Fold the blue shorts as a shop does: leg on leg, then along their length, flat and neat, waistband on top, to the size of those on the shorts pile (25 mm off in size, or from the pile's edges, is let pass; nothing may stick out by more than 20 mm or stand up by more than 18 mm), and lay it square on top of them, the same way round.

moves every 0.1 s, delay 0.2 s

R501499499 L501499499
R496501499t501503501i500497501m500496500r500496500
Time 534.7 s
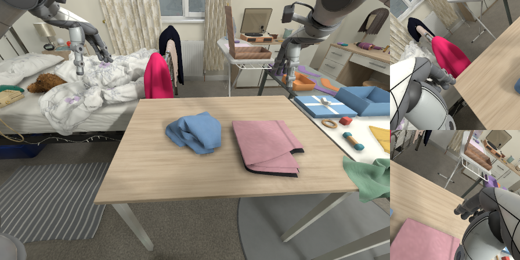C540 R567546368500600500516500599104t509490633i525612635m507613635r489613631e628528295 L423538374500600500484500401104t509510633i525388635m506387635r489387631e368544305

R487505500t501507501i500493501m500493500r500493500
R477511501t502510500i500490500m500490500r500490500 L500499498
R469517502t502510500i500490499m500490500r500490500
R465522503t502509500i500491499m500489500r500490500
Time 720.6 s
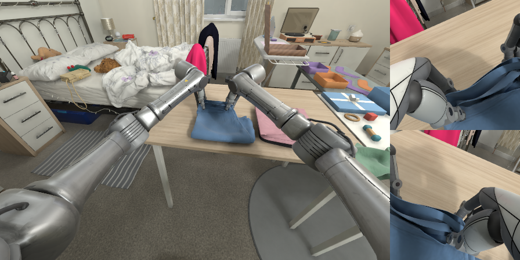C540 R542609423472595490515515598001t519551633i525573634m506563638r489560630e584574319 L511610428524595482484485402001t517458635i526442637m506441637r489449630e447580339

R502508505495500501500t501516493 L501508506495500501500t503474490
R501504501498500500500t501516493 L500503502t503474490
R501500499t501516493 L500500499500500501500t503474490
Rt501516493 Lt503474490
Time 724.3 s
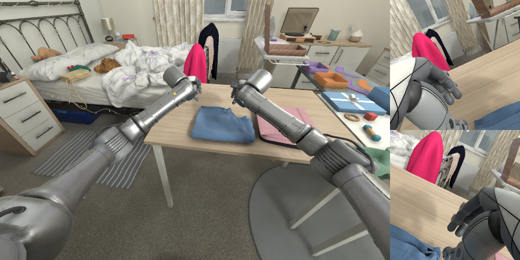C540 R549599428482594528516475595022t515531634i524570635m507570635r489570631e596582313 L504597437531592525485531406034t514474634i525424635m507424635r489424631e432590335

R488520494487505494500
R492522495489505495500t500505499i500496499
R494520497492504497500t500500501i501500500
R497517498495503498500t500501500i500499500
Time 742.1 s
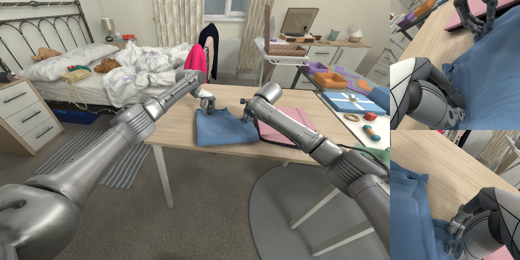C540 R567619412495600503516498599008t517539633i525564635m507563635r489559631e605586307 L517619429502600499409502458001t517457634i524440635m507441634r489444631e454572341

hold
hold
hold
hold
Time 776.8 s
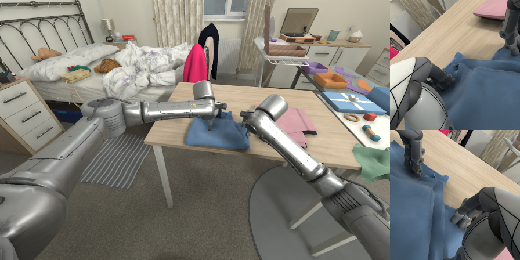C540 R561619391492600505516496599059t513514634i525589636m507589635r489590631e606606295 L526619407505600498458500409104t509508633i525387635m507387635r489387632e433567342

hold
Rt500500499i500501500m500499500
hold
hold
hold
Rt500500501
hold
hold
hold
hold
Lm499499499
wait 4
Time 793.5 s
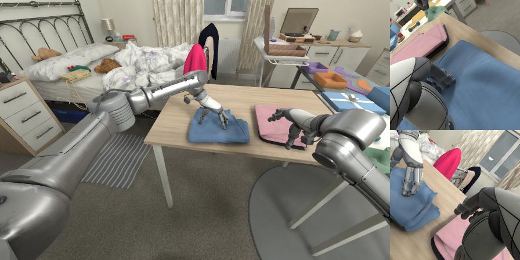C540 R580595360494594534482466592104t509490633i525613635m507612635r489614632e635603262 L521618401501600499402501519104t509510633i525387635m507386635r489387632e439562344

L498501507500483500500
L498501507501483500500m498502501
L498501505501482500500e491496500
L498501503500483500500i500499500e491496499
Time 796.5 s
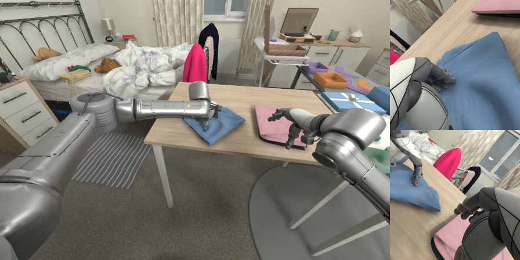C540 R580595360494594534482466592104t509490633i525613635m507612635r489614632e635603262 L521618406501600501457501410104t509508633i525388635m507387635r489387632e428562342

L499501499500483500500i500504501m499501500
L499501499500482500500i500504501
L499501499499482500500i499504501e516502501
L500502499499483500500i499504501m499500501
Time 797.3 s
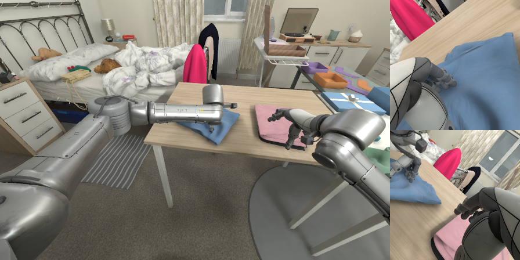C540 R580596360494594534482466592104t509490633i525613635m507612635r489614632e635604262 L521618405500600501503501400100t509506633i524393636m507387636r489387632e439565343

L500502498499482500500e521500500
L500502496499483500500
L499502495499483501500i499503501r500499501
L499501495499483501500
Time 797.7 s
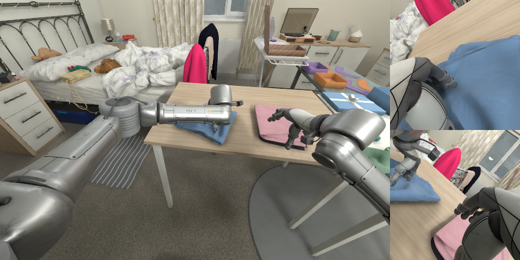C540 R580595360494594534482466592104t509490633i525613635m507612635r489614632e635603262 L522618405500600501527501404099t509506633i524395637m506387636r488387631e446565343

L499502495499482500500
L499502494500482500500
L500502494500482500500i500501500
L500502494499483500500i500500499m500500499
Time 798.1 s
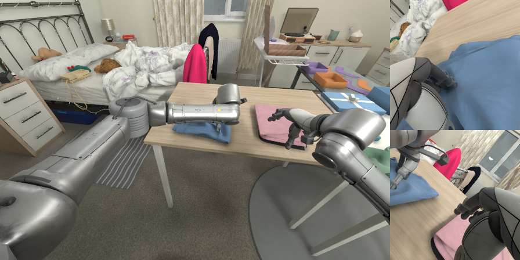C540 R580595360494594534482466592104t509490633i525613635m507612635r489614632e635603262 L522618404500600501549501413098t509506633i524396637m506387636r488386631e453566343

L499502493499483500500i500499499
L499502492499483500500r500501500e519501496
L499501491499483500500i499501500m500501500e518495497
L499501489499483500500i499502501e517492498
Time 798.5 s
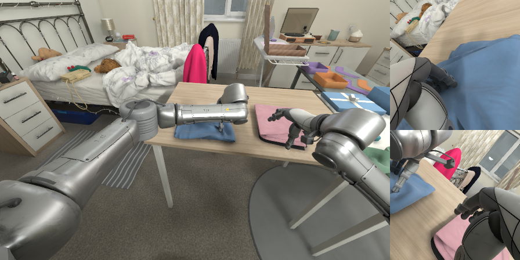C540 R580595360494594534482466592104t509490633i525613635m507612635r489614632e635603262 L522618402500600501568501427099t509506633i525395636m506387635r488386631e460568342

L499502488500483500500i498503501m500501501e517491499
L499501488500482500500e516490498
L498501488499482500500i499504501e515491497
L498501489499484500500i499503501m500502501e514493497
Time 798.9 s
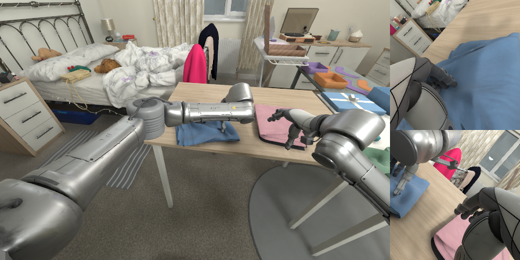C540 R580596360494594533482466592104t509490633i525613635m507612635r489614632e635604262 L522618398499600501583501445098t510505633i525394636m506387635r489387631e465565341

L499501492499490500500r501500500e509495497
Li499502500
L499502498
Li499500500m499501500r499500500
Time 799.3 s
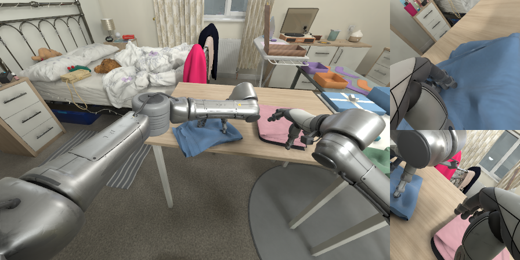C540 R580596360494594534482466592104t509490633i525613635m507612635r489614632e635604262 L522618394499600501593501463097t510505633i524396637m507387636r489387631e469561341

hold
Li500501500
hold
Li500500499
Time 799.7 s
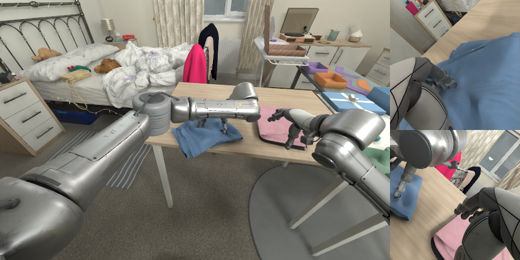C540 R580596360494594534482466592104t509490633i525613635m507612635r489614632e635604262 L522618394499600501593501463098t510505633i524396637m507387636r489387631e470561340

hold
hold
Li500503502
Li500505502
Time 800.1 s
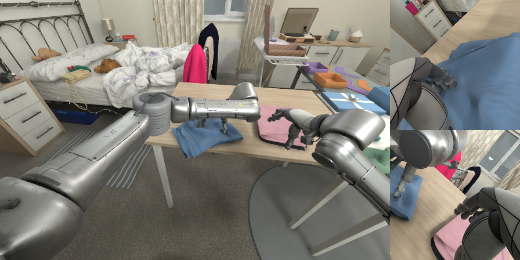C540 R580596360494594534482466592104t509490633i525613635m507612635r489614632e635604262 L522618394499600500593501463098t510505633i524395636m507388635r489387631e470561340

Li500504501r500499500
Li500502500m499500500
Li500501500
Li500501500
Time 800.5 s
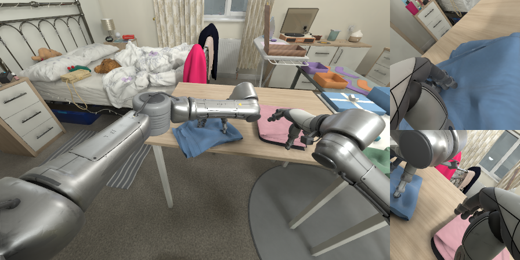C540 R580596360494594534482466592104t509490633i525613635m507612635r489614632e635604262 L522618394499600501593501463097t510505633i524396637m507388636r489387631e470561340

Li500501500
hold
hold
Lr500501500
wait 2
Li500502501
hold
Li499503500
Li499502500
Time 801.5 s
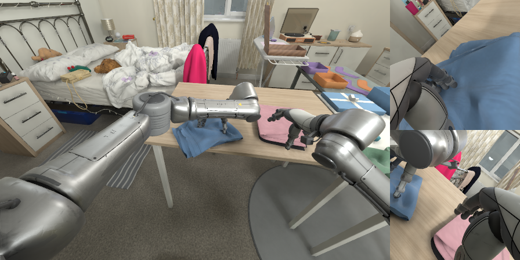C540 R580596360494594534482466592104t509490633i525613635m507612635r489614632e635604262 L522618394499600500593501463098t510505633i525396637m507387635r489387631e470561340

Li500501500
Li500501500
hold
Lm499500499
Li500502501
hold
Li499503501
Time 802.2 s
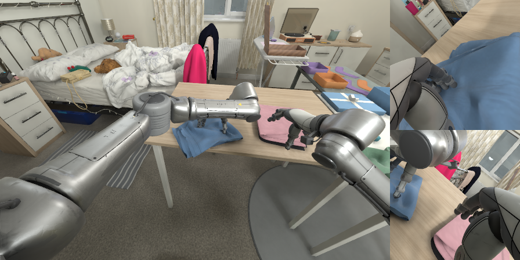C540 R580596360494594534482466592104t509490633i525613635m507612635r489614632e635604262 L522618394499600500593501463098t510505633i524395636m506387635r489387631e470561340

Lm500500501
Li499502500
Li500501500
hold
Li500501500
Li499500500
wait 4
L499500498
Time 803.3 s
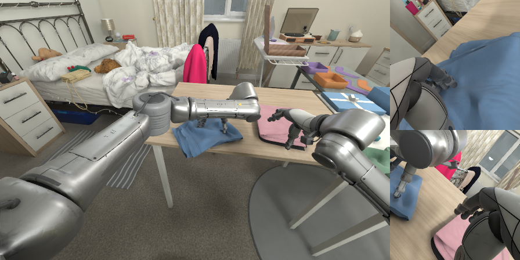C540 R580596360494594534482466592104t509490633i525613635m507612635r489614632e635604262 L522618394499600500593501463098t510505633i524395637m506387635r489387631e470561340

L499494498e501493500
L498487499500502499500i500501500e499481503
L497478499500506499500e493468504
Re500500500 L494471499500511500500t500502500i501495499e487461504
L490470499500515500500t499504500i501492498e481461504
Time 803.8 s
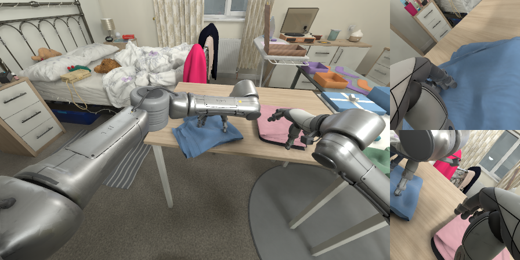C540 R580596360494594533482466592104t509490633i525613635m507612635r489614632e635604262 L522615394499600500592501461098t510505633i524396637m506387635r489387631e469557341

L486474499500517500500t499504500e475465503
L483479499499518500500e471467501
L482483499499518500500e470477501
L483489499500518499500i500499500e468486501
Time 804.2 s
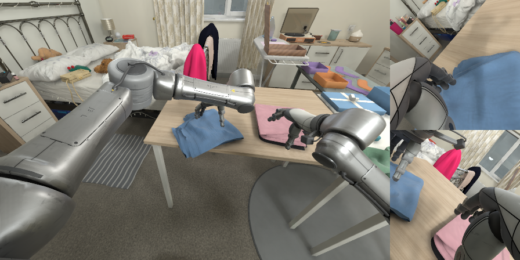C540 R580595360493594533482466592104t509490633i525613635m507612635r489614632e635603262 L518604394499600501581501442104t509510633i525389635m506387635r489387631e460540343

L484493499500518499500
L485495498500518499500
L485496498500518498500
L485496498500518498500e467505499
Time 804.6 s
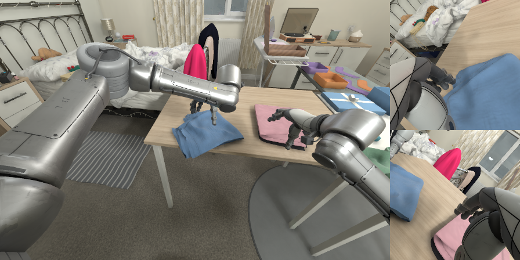C540 R580596360493594534482466592104t509490633i525613635m507612635r489614632e635603262 L511600394500600501563501422104t509510633i525387635m506387635r489387631e446533343

L485496499500518499500
L485497499500518499500
L486496499500518498500
L486496498500518498500
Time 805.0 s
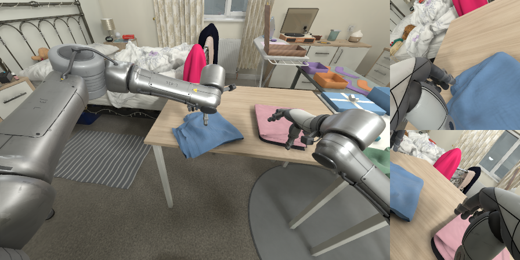C540 R580596360493594534482466592104t509490633i525613635m507612635r489614632e635603262 L506598393502600501540500408104t509510633i525387635m506387635r489387631e432533342

L486497498500519498500
L485498499500519498500
L485498499500518498500
L486498499500518499500e474498490
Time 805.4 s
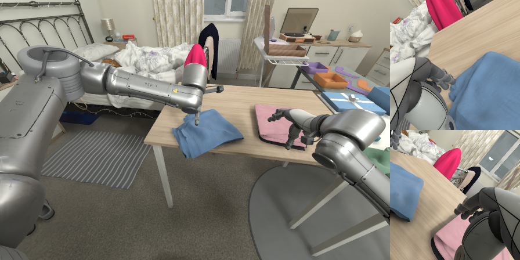C540 R580596360493594534482466592104t509490633i525613635m507612635r489614632e635603262 L500597393504600500513500401104t509510633i525387635m506387635r489387631e419533339

L487498499500518499500
L487498498500518498500
L487498498500517498500
L488499499500514499500
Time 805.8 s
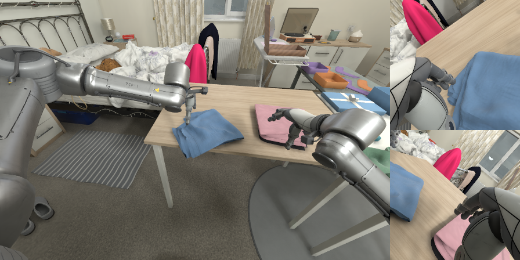C540 R580595360494594533482466592104t509490633i525613635m507612635r489614632e636603262 L495597393505600499486500401104t509510633i525387635m506387635r489387631e407532335

L492500499500510499500
L496499499500506499500
hold
hold
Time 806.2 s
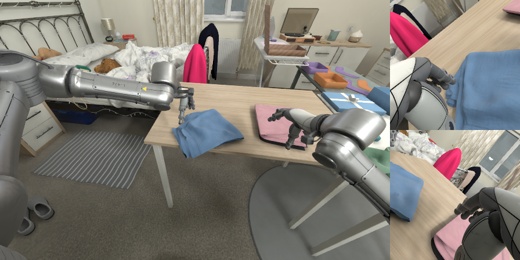C540 R580595360494594533482466592104t509490633i525613635m507612635r489614632e636603262 L491597392507600498468500405104t509510633i525387635m506387635r489387631e399533331

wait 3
L500500499
hold
L500500499
hold
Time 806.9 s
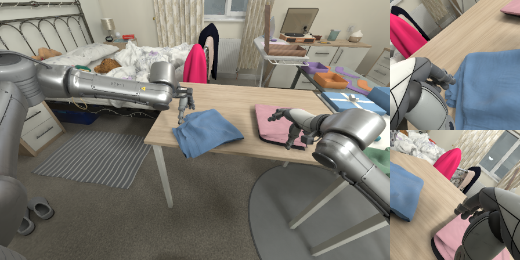C540 R580595360494594533482466592104t509490633i525613635m507612635r489614632e636603262 L491597392507600498467500406104t509510633i525387635m506387635r489387631e399533331

hold
R496499501499501500500t501503501i500496501m500497501r500498500 L502499502500502500500t501497501i500502501m500502500r500502500
R491499504498503500500t501507501i500492501m500494501r500494500 L505499505500505500500t501493501i500505501m500505500r500505500
R486499507498505501500t502510500i500490500m500491500r500491500 L509500509500508500500t502490501i500508501m500508500r500508500
R484499509497506501500t502510500i500490500m500490500r500490500 L511500512500510500500t502490500i500509500m500510500r500510500
R483499509496506500500t502509500i500490500m500489500r500490500 L511500512501511500500t502491499i500510499m500511500r500510500
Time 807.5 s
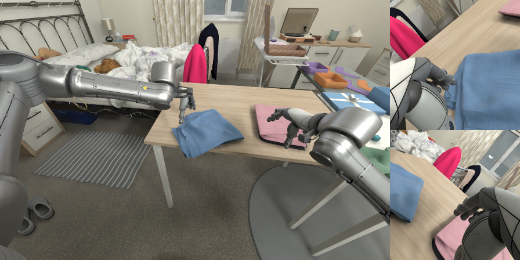C540 R579595361494594533483467593102t509492634i525610635m507611635r489612632e634603265 L492597393507600498465500406104t509509634i525389635m506389635r489388631e400533331

R482499509496506500500t502509500i500490500m500489500r500490500 L511500512501511499500t501491499i500509499m500511500r500510500
R481499509497506500500t502510500i500490500m500489500r500490500 L511500511501511499500t502491500i500509500m501511500r500510500
R481499509496506501500t502510500i500490500m500490500r500490500 L512500511500511499500t502490500i500510500m501510500r500511500
R482500509496506501500t502510500i500489500m500490500r500489500 L511501511500511500500t502489500i500511500m500510500r500511500e516501507
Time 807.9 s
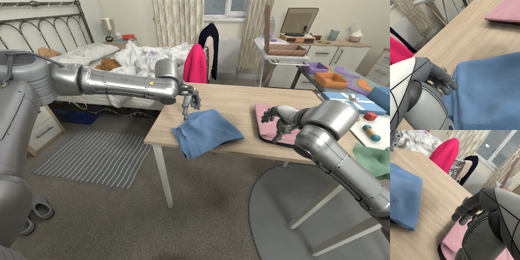C540 R571595365496596528493472596073t511506634i524594636m507596636r489597632e628603275 L497597399506600497450500413074t511494634i525403635m506403635r489402631e404534334

R482500509496506500500t502510500i500489500m500489500r500489500 L510502510501511500500t502489500i500511500m500511500r500511500e515500506
R481500509497506500500t501509500i500495500m500494500r500489500 L510502509501511499500t501491500i500510500m500511500r500511500
R481499509497506501500t501503500i500495500m500495500r500495500 L509502509501511499500t500499500i500501500m500501500r500505500
R482500509496506501500t500502500m500496500r500496500 L509502509501510500500t500492499i500505499m500502499r500504500
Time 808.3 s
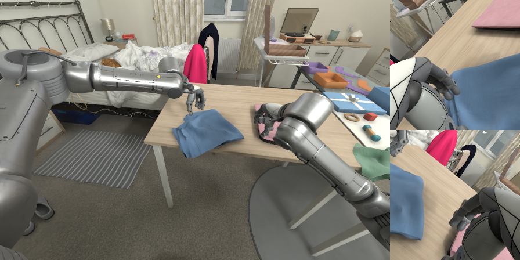C540 R564596369497597522501478597046t513519634i524581636m507582636r489584632e620603285 L502598404506600496436500423048t513481634i525417635m507417635r489416631e410534336

R482500508496506500500t500503500 L509502508501510500500t500501500i500503500m500503500
R481500508497506500500t500504499i500497499m500498499 L509503507500511500500t500498500i500504500
R481500508497507501500t500500501i501500500 L508503507500511499500t500497500m500501500
R480502509497508501500t500501500i500499500 L508503508501509500500t501486498i499506499m500503499
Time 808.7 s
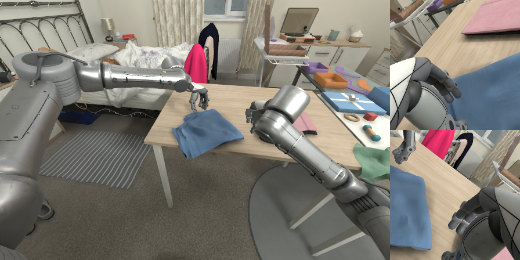C540 R556596373498599517511483598036t514523634i524576636m507576636r489577632e611601294 L506600408506600496425501434036t515474633i525423635m507422635r489423631e415536338

R478503510497510501500t500506499i500497500m500498500 L508504508501507500500t500500501i500500501m500501500
R476506510497510502500t500501500i500501500m500500501 L509505507500506500500i500499500
R476507510498511502500i500502500 L509505507500506500500
R477510510498511502500 L509506506501506500500m500499500
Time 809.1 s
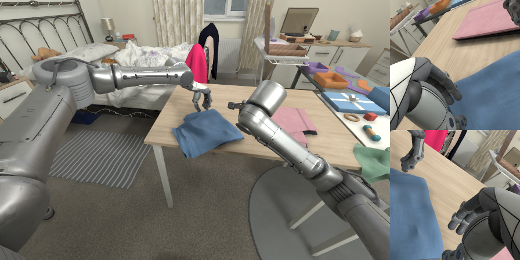C540 R548598377499599512523488597031t515527634i525574635m507575635r489576632e601600302 L510602412505600495417502445025t516468633i524427635m507425635r489424631e422540341

R478511510498511502500e474499511 L508508506501506500500
R480514508498510502500 L506510505500506500500
R483515507498510502500 L506511503500506499500
R489518504498509502500 L504513501501506499500
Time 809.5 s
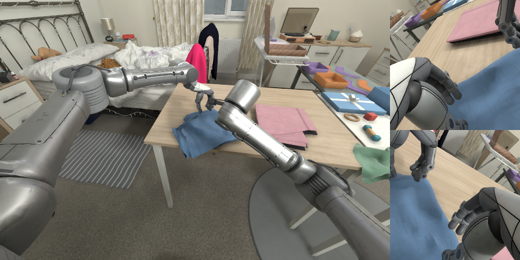C540 R538602381497600509538493592033t515526634i525576635m507575636r489576632e589600307 L513605415505600495412502453033t514474635i525425635m507424635r489424631e428545342

R494520502498508501500 L502515501501505500500
R498519500499505501500 L501514499
R500516499 L501513499e507507500
R501513498 L500511498
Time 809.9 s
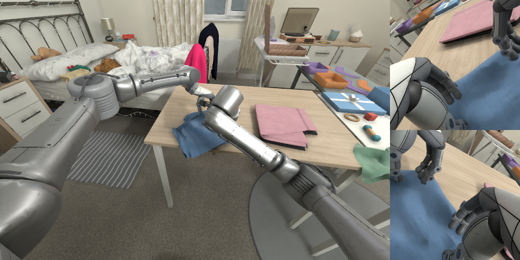C540 R533610383496600506550497586033t514526634i525576635m507575636r489576632e581603308 L515611416506600495408503460034t514474635i525425635m507424635r489424631e433551343

R501510499 L500509498
R500508499 L500508498
R500506499 L500507499
R500505499 L500505499
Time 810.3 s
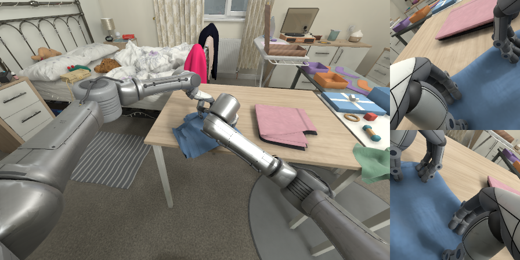C540 R532616383495600506552498586033t514526634i525576635m507575636r489576632e581606306 L515616416505600495408503461034t514474635i525425635m507424635r489424631e434553343

R501504499m500501500 L500504499
L500504499
R501503500 Li500500501
hold
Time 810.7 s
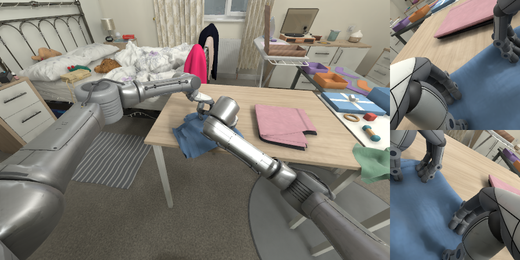C540 R532618384495600506552497586033t515526634i525576635m507575635r489576632e581607306 L515618417505600495408503461034t514474634i525425635m507424635r489424631e435554344

Lr499499500
Lt500500499
Li501499500m499500501
R501503501500498500500 L498504499500498500500
R502503504500495500500 L496503499500495500500
R504503506500492500500 L493503500499492500500
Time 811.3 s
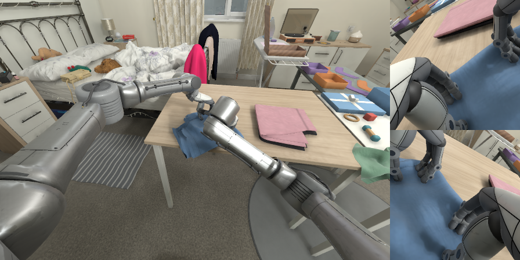C540 R532618384495600506551497586033t514526634i525576635m507575635r489576632e581607306 L515618417505600495408503461034t514475633i525425636m506424635r488424631e435555344

R505503508500489500500 L491503500499490500500t500501501r501500500
R505503509500488500500m499503501e514494500 L490503500500488500500i499500499
R505503510500488500500 L490503499500488500500
R504503509500488500500m500503501 L490503499500488500500t499503501m501500500r500501500e491491499
